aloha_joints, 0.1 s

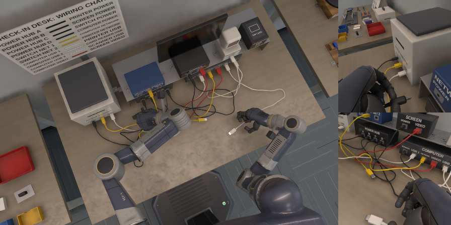R joints 74 10 -15 104 52 -115 -39, 317 -340 820, -10 46 -88, 98 21 0, 14, tips 17 26 106, 17 67 108, 6 44 74, -10 41 66, -21 39 60. L joints -1 74 -90 74 38 -115 166, 545 43 883, 48 -1 -88, -3 -100 -1, 1, tips 18 -35 106, 19 -57 109, 6 -45 62, -10 -43 56, -22 -42 51. Torso joints 537. Base. Camera 302 36 1996, 17 -8 -98, -42 -91 0
[-0.011, 1.295, -1.573, 1.292, 0.667, -1.999, 2.905, 0.01, 0.018, -0.035, 0.106, 0.019, -0.057, 0.109, 0.006, -0.045, 0.062, -0.010, -0.043, 0.056, -0.022, -0.042, 0.051, 1.286, 0.178, -0.256, 1.809, 0.916, -1.999, -0.682, 0.14, 0.017, 0.026, 0.106, 0.017, 0.067, 0.108, 0.006, 0.044, 0.074, -0.010, 0.041, 0.066, -0.021, 0.039, 0.060, 0.537, 0.000, 0.000, 0.000]

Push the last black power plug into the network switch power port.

[-0.095, 1.310, -1.550, 1.123, 0.683, -1.955, 2.874, 0.00, 0.021, -0.060, 0.088, 0.025, -0.031, 0.086, 0.006, -0.045, 0.063, -0.010, -0.042, 0.056, -0.021, -0.041, 0.051, 1.286, 0.175, -0.257, 1.810, 0.915, -1.998, -0.684, 0.15, 0.017, 0.026, 0.106, 0.017, 0.067, 0.108, 0.006, 0.044, 0.074, -0.010, 0.041, 0.066, -0.021, 0.039, 0.059, 0.538, 0.000, 0.000, 0.000]
